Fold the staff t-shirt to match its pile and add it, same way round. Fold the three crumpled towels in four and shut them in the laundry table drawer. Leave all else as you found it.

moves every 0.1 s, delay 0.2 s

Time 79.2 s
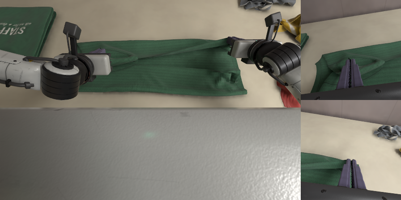C566 R579607364500556583600500500005e615582243 L457596343501560580600500499003e387526289 E500566

R499496500 L498474514
R499496501 L498476515
R499496501 L498481521
R499497500 L498485526e503489500
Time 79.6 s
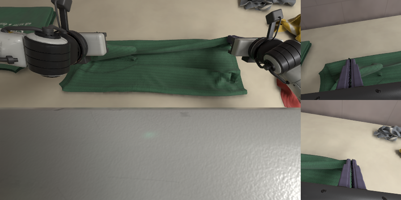C566 R579605364500556583600500500005e615581244 L456585350501559581600500499003e386520287 E500566

R499497500 L498487528e503490501
R500497500 L499488528e503493502
R500498500 L498488528e505494503
R500498500 L498488528e505494503
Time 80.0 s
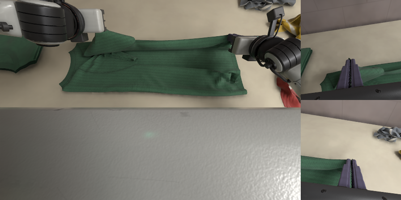C566 R579604364500556583600500500005e615581244 L456579362501559581600500500003e387516287 E500566

R499497500 L498488528e507494504
R499497499 L498489525
R500499498 L499499508501500500500
R500502496 L500511491
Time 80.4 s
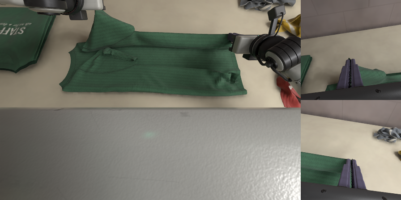C566 R578603364500556583600500500005e615581245 L455574374500559581600500500003e389514288 E500566

R500503495 L500516483
R500503495 L500516482501500500500
R500502495 L500517483
R500503495 L500517483
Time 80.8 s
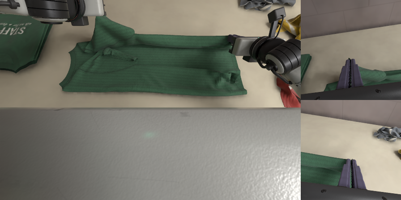C566 R578604362500556583600500500005e615581243 L455580368501558582600500499003e388517288 E500566

R501503495 L500517483e499507500
R500503495e498503494 L500517483e500507501
R500503495e493509492 L500519484e500510501
R501504495e488515490 L500520484e500512501
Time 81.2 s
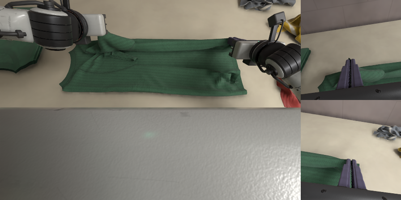C566 R578605360500556583600500500005e615581240 L455587361501558582600500499003e387521288 E500566

R501504495e483519489 L500521484e501513502
R501505495e478521489 L500521484e501513502
R502505496e476521489 L500521485e502514502
R502504496500501500500e476519490 L500521485e502514502
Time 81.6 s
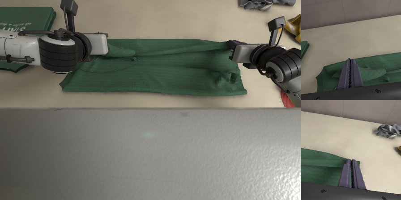C566 R579607358500556583600500500005e608588236 L455596354500558582600500500003e387527288 E500566

R502504495e478516491 L500521485e502515502
R501504495e481512491 L500520486e503514502
R501503497e489507495 L500512491500500500500e502509501
Re496503498 L500504497e501503501
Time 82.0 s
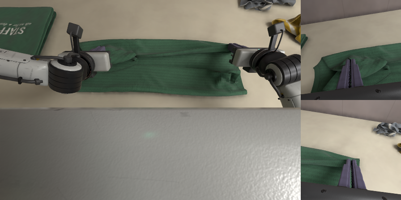C566 R580609356500556583600500499005e599595232 L455606347500558582600500500003e387533289 E500566

hold
hold
hold
hold
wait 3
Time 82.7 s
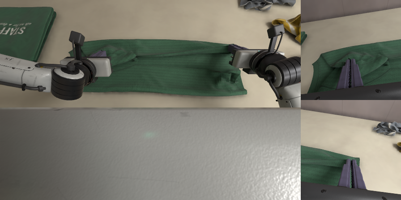C566 R580609356501556583600500499005e598596231 L455607347500558582600500500003e388533289 E500566

hold
R500500499500499500540 L500500493501500500540
R500500498e507496497 L500501487501500500540
R500500497 L500502487500500500540
R500500497 L500501492500500500540
L500500497500500500531
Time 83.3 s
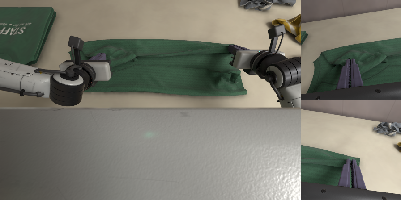C566 R580609355500556583600500500005e600595231 L455607343500557582600500500014e387535289 E500566

hold
hold
R500500498 L500500498499500500500
R500496487497500500500e515490497 L501497486497500500500
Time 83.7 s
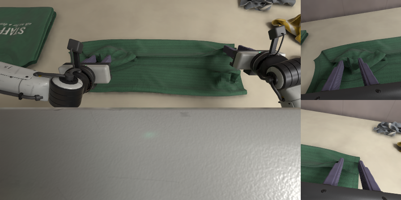C566 R580609354500556583600500500045e600595230 L455607342500557582600500500045e387535288 E500566

R501490476492500500500e533477500 L499492474494500500500
R507481478487500500500e544464515 L492484478489500500500
R514474485483500500500e546454530 L485477488484499501500
R517472487481500500500e538452535 L484473491481499500500
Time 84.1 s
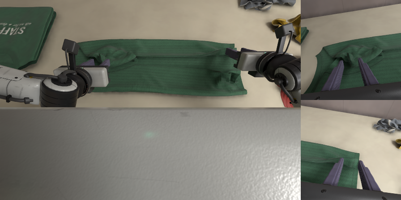C566 R581604347500565576600500500045e612586232 L453603334500565576600500500045e383531285 E500566

R518471487481500500500 L484472491481500500500
R518469487481500500500 L483472490482500500500
R517470487481500500500e510468533 L483472490481500500500
R516470486482500500500e510463529 L483472490481500500500
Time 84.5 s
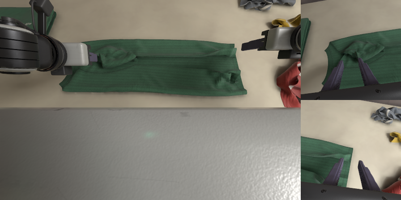C566 R589591341500583555600500500045e624569247 L446591330500583556600501500045e375517274 E500566

R516471487483500500500e508464525 L485474490483500499500
R510482492489500500500e504478515 L492484493489500499500
R503494498
hold
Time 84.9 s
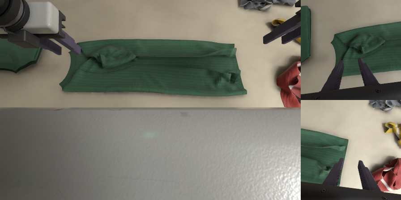C566 R595580336500594534600500500045e627555257 L440580326501594535600499500045e373512268 E500566

hold
hold
hold
R500500500 L500500500 B505500500
B517500500
